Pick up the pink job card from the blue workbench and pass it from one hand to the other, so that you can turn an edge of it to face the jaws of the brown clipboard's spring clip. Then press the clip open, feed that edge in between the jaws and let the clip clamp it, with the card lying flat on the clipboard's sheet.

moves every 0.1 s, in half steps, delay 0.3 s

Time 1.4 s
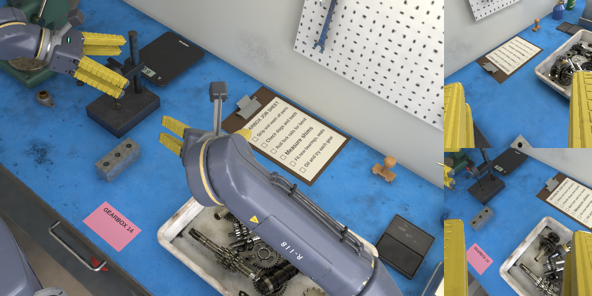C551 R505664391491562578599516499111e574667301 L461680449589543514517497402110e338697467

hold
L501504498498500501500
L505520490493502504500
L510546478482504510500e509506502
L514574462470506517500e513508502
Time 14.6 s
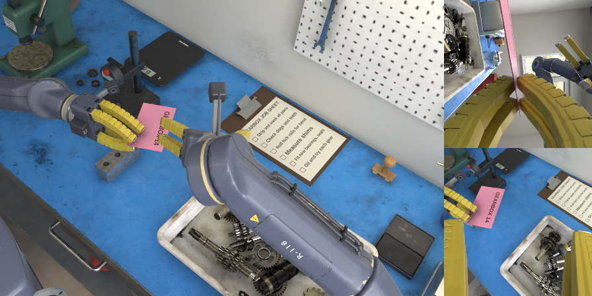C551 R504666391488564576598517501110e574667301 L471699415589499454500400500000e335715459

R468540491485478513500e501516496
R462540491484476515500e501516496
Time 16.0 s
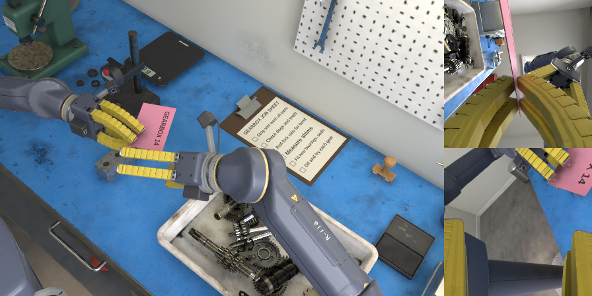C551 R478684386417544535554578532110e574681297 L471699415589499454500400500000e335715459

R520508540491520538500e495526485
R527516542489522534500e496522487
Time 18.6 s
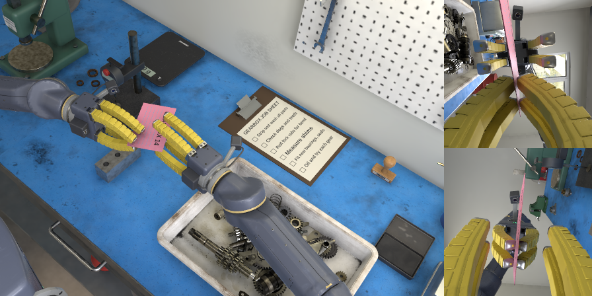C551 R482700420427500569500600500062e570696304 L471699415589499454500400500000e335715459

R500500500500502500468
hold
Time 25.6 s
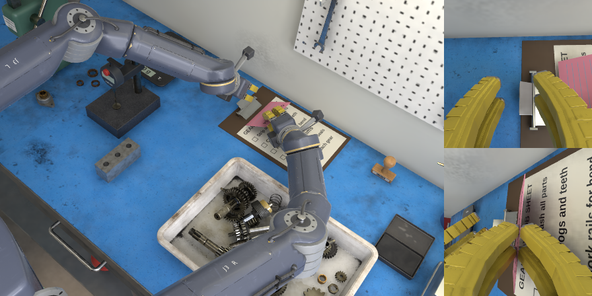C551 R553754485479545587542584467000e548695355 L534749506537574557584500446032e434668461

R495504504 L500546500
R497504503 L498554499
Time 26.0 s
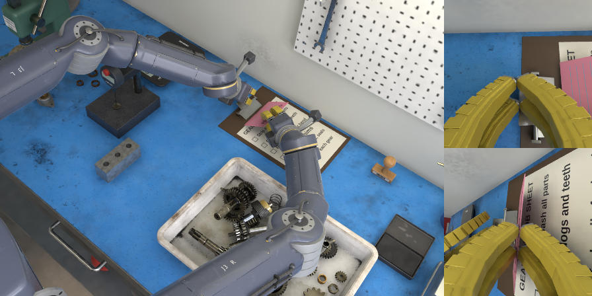C551 R552754485479545587542584467000e548696356 L535755507536574556584499446000e437675459

R497504505 L497554490
R492504509
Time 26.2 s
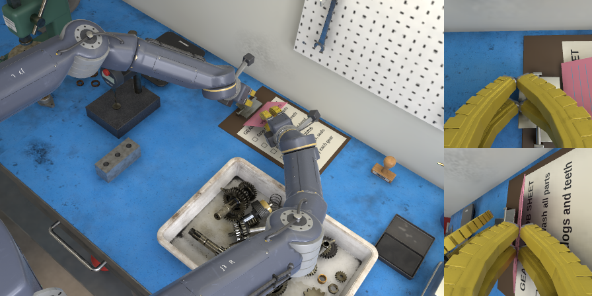C551 R552755486479545587542584467000e547696356 L535757508537574556584499446000e437677458

R489502512
R486502515
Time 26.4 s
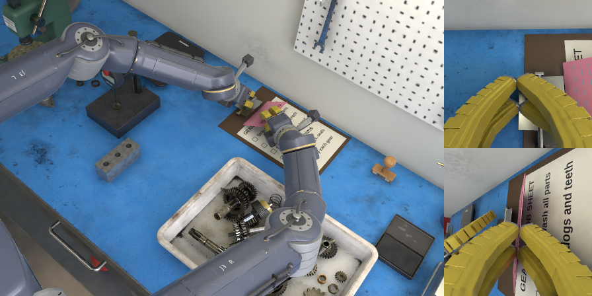C551 R551755486479545587542584467000e547696356 L535759509537574556584498446000e437679458

R486502515
R490502509 L499546488
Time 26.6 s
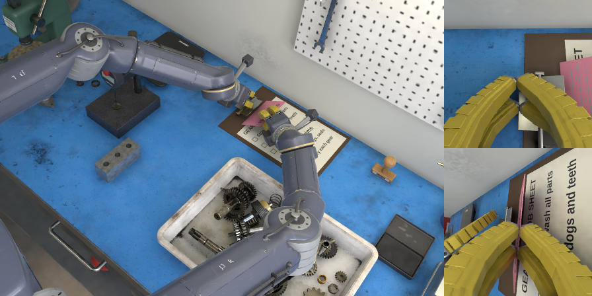C551 R550755487479545587542584467000e546697357 L535759509537574556584498446000e437679458

R495502506
hold
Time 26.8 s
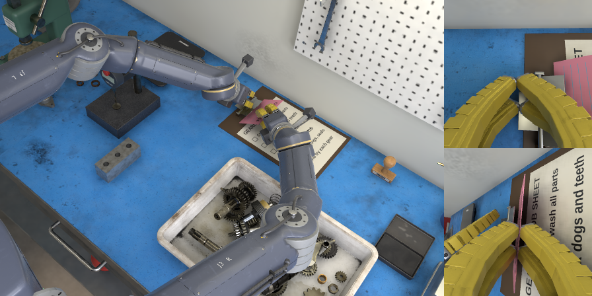C551 R549755488479545587542584467000e545697358 L535759509537574556584498446000e437679458

hold
hold
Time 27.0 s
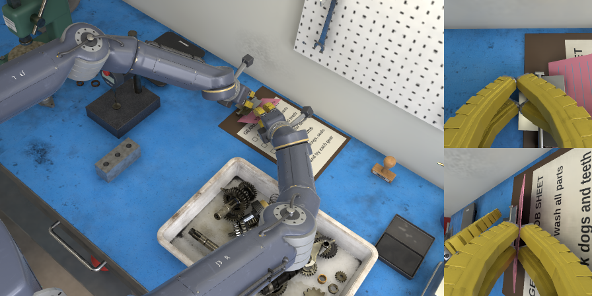C551 R547755489479545587542584467000e545697359 L535759509537574556584498446000e437679458

hold
R502504501
R505506503
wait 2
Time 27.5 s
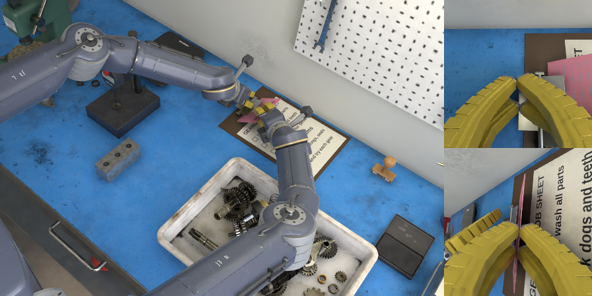C551 R547755489479545587542584467000e544696359 L535759509537574556584498446000e437679458

hold
L498530486e510506493
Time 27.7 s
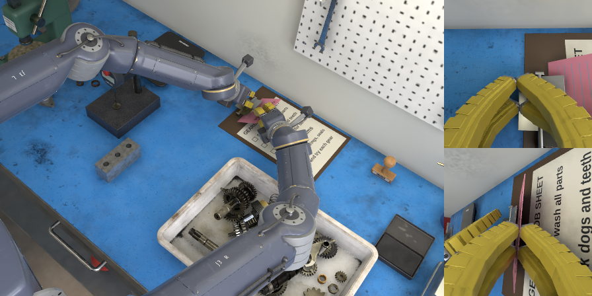C551 R548755489479545587543584467000e544697359 L535759509537574556584498446000e437679458

L498514486
R500500500 L499502488
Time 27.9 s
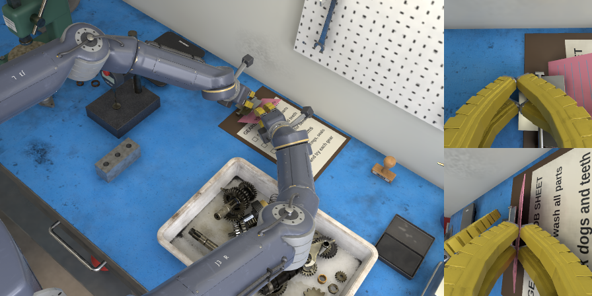C551 R548755489479545587542584467000e544697359 L535759509537574556584498446000e437679458

R500500500500502500510 L500498492
R501498502501500502508 L500500494
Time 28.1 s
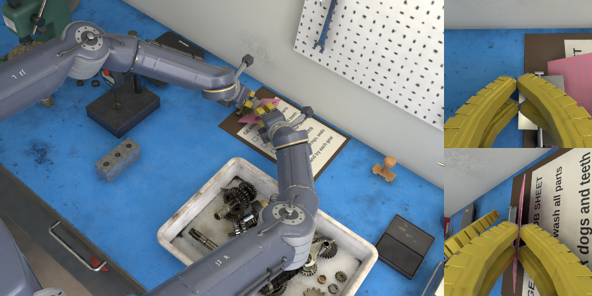C551 R548755489479545587542584467000e544697359 L535758509537574556584499446000e437678458

hold
R499498502500500500500
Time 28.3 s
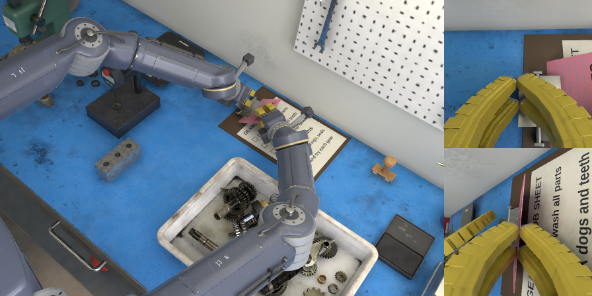C551 R548756489479545587542584466000e544697359 L535756508536575556584499446000e437676458

hold
hold
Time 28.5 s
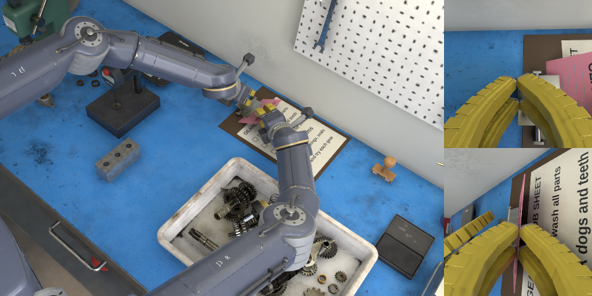C551 R548756489479545587542584467000e544697359 L535756508536575556584500446000e437675459

R500500500
R505498496
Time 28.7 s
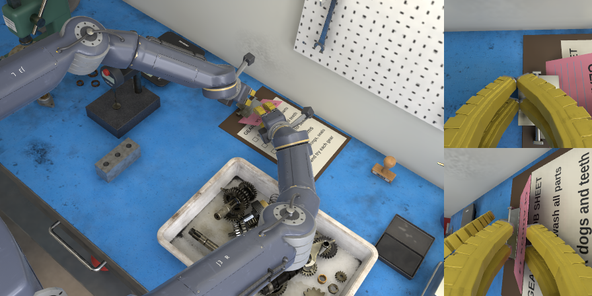C551 R548755489479545587542584467016e544697359 L535756507536575556584500446000e437675458

R512498492 L499506498
R519498486
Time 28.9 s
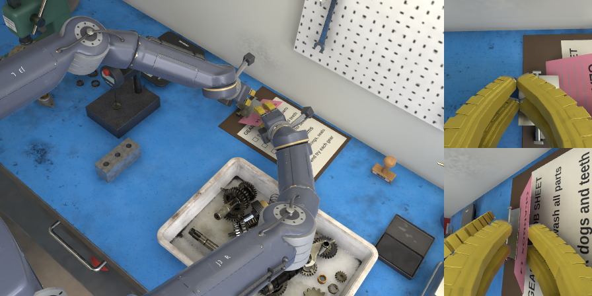C551 R548755489479545587542584466016e544697359 L535756507536575556584500446000e437675458

R523500481
R525500480
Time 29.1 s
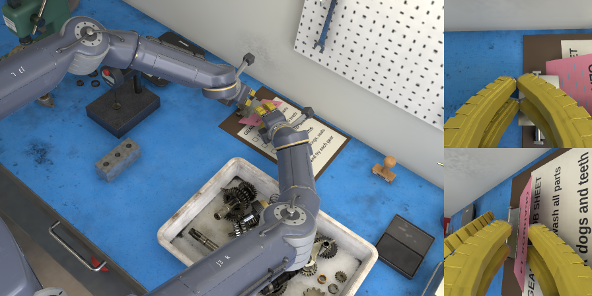C551 R549755489479545587542584466017e545697359 L535756507536575556584500446000e437675458

R525500480
R524496482 L498504499
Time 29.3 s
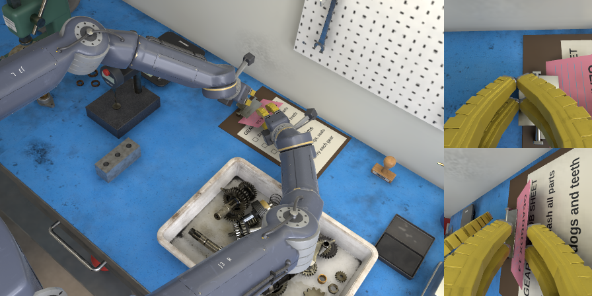C551 R551755487479545587542584466016e546697358 L535756507536575556584500446000e437675458

R520490484500500500514 L498498499
R517482487 L496488501
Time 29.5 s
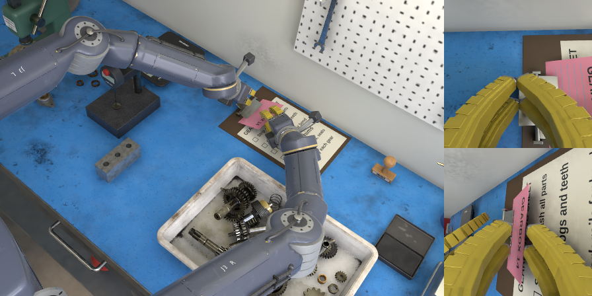C551 R553755485479545587542584466016e547697356 L535756507536575556584500446000e437675458

R514470483500500500540 L496472499501500502540
R512456471500500500537 L493446490500500500540
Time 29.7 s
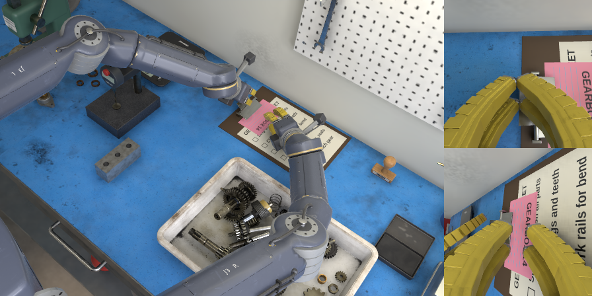C551 R556754483479545587542584467016e549697354 L535755507536575556584499446000e437675459

R515448454 L487428477500500500540
R517442439 L483414472500500500540
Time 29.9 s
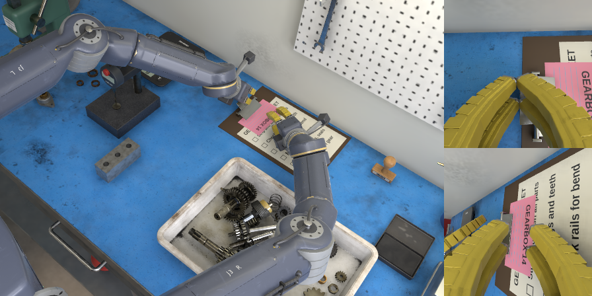C551 R558752481480545587542584466029e551695352 L535753507536575556584500446000e437674459

R516442435 L481412470498500501540
R513450444 L482424474498500501540e479430506
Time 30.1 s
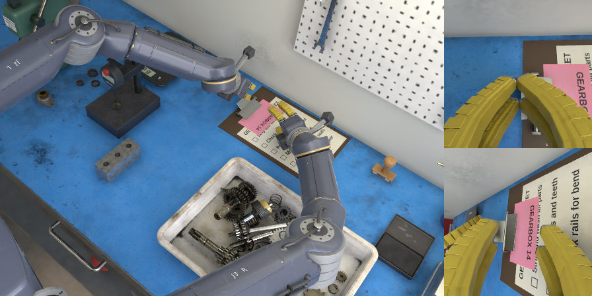C551 R559747478480545587542584466056e554691349 L534747506536575556584500446000e435670460

R509462460 L486442481501500502540
R504480480 L493468490501500502540
